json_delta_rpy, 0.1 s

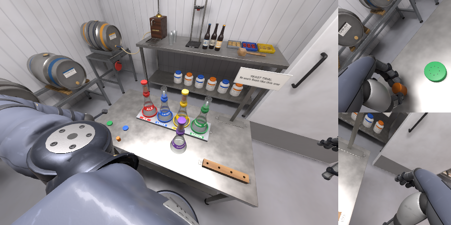R 499 -239 342, 0 0 -100, 100 0 0, 96, tips 15 -12 123, 21 106 124, 4 106 125, -13 107 122, -28 104 102. L 135 702 32, 0 0 -100, -3 -100 0, 17, tips 15 -31 124, 24 -63 125, 6 -63 125, -10 -40 62, -21 -39 56. Head 39 48. Camera 111 49 684, 52 42 -75, 63 -78 0

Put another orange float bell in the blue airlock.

{"left": {"position": {"x": 1.5, "y": -0.2, "z": 7.1}, "grip": 0.02, "index": {"index_x": 0.0, "index_y": 1.0, "index_z": 0.3}}}
